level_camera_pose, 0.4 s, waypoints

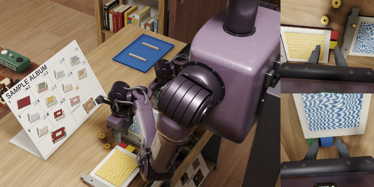R 90 1182 1272, 1 100 0, -83 0 56, 45. L -73 1106 1040, 0 100 -1, 56 0 83, 35. Base. Camera 1204, 0 65 76, 100 0 0
R522795568501600500417500556045 L482777510500600499556500583035 B500500500

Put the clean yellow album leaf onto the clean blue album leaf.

R522794568500600500417500556045
